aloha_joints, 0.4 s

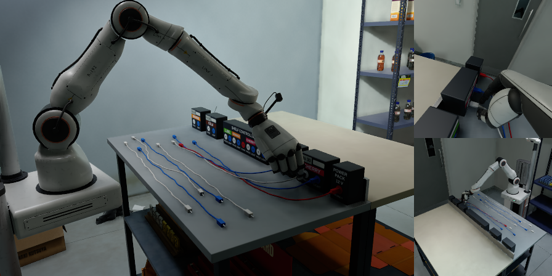R joints 22 33 99 -70 44 125, 659 -359 49, 38 -6 -92, -26 -96 -4, 4, tips 17 50 176, 22 86 179, 10 64 89, -15 61 79, -31 59 72. Torso joints 527. Base. Camera -206 -1062 492, 57 77 -28, 80 -61 -4
[0.384, 0.574, 1.728, -1.229, 0.774, 2.175, 0.03, 0.017, 0.050, 0.176, 0.022, 0.086, 0.179, 0.010, 0.064, 0.089, -0.015, 0.061, 0.079, -0.031, 0.059, 0.072, 0.527, 0.000, 0.000, 0.000]

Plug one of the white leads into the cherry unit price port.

[0.385, 0.584, 1.736, -1.244, 0.765, 2.199, 0.03, 0.021, 0.048, 0.176, 0.022, 0.086, 0.178, 0.009, 0.061, 0.100, -0.014, 0.058, 0.088, -0.031, 0.057, 0.080, 0.528, 0.000, 0.000, 0.000]
